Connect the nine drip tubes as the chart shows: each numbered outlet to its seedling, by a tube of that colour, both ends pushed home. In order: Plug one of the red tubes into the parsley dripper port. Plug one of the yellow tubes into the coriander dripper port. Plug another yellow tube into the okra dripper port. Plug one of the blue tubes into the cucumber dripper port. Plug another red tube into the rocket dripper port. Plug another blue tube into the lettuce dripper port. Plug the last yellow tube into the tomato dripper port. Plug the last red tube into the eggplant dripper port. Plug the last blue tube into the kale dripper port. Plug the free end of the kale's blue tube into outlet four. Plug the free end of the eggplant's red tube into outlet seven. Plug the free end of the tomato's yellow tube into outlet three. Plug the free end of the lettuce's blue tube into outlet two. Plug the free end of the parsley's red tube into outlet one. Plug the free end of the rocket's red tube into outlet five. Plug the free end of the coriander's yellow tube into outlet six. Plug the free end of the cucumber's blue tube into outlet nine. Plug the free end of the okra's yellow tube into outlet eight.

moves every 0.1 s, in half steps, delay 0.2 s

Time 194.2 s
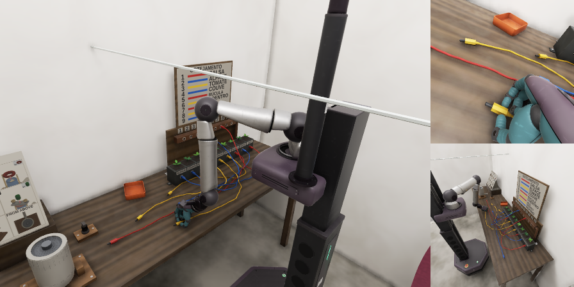C526 R464714474476595482440500580004t517534606i518561608m506543574r490541566l479539560e493581486

Rt502515491i503485490m500500497r500500497l500500497
Rt503521487i504481487m500500497
Rt502519489i503482489m500500497r500500497
Rt502521488i503480488m500500497r500500497l501501498
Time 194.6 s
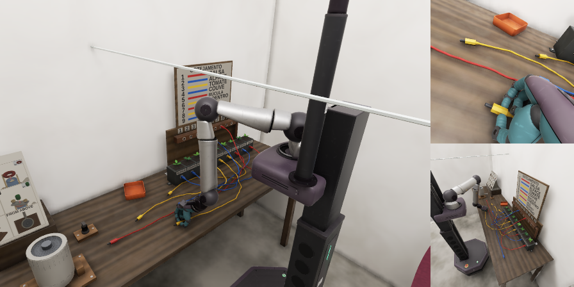C526 R464714474476595482440500580001t518535605i519558606m506543572r490541564l479539557e493581486

Ri504480488m500500497l501501498
Rm500500497r500500497l501501498
Rt503520487i504480486m500500497r500500497l500500498
hold
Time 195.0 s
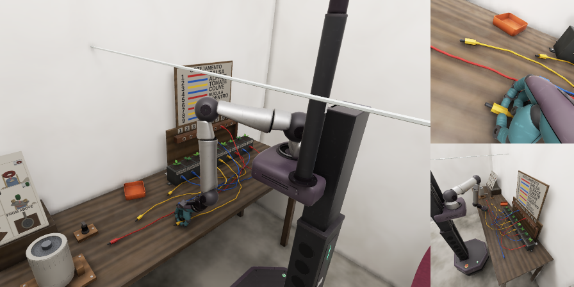C526 R464714474476595482440500580000t517535605i518558607m506543568r490541561l479540555e493581486

Rm500500497r499501497l500500498
hold
hold
R504482502500502500500m500501498r500501498l500501499
R506462503500506500500
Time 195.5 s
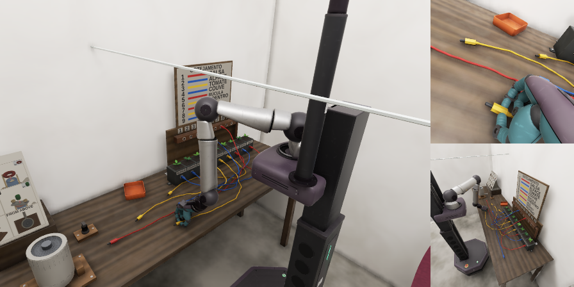C526 R464714474476595482440500580000t518536605i518558607m506543564r490541557l479541552e493581486

R519440512498518502500
R536428523496532502500
R560424541496546502500
R577424553496556502500
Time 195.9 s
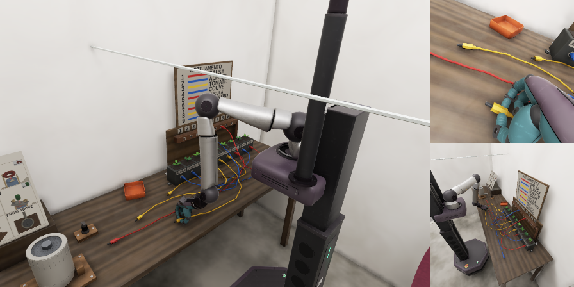C526 R466707475475595483445500584001t518536605i518558607m506544563r490542556l478541551e495573487

R592430566496562502500
R597434571494564505500
R599440575496564504500
R598442577496564504500
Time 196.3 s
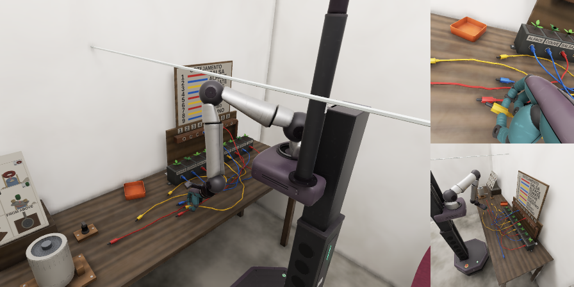C526 R479694485468594490475502597001t518536605i518558607m506544563r490542556l478541551e499563494

R598446579496564504500
R598448581498564504500
R600450581498564504500
R600452579499562506500
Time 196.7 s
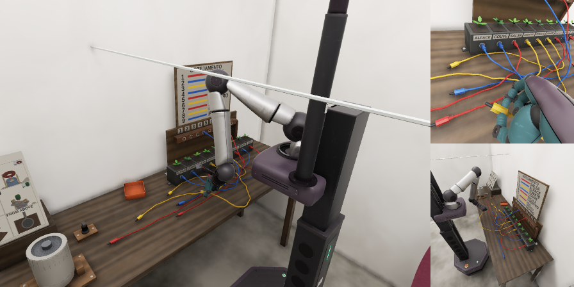C526 R495685498464593501513505599001t518536605i518558607m506544563r490542556l478541551e505554503

R598454581499562506500
R592454586501560506500
R575452597500554504500
R554452607500546502500
